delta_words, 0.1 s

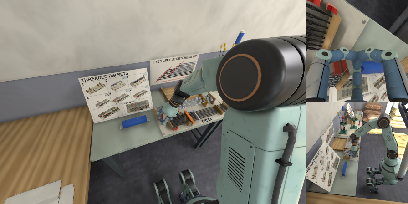R 56 539 361, -38 91 -16, -87 -41 -29, 0, tips 0 -7 133, 6 4 134, -6 4 133. Base. Head -18 45. Camera 586, 0 71 71, 100 0 0

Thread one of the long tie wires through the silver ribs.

R left 2 down 1 away 3 open 1t500504498i494497496m505497497 B500500500 E500500
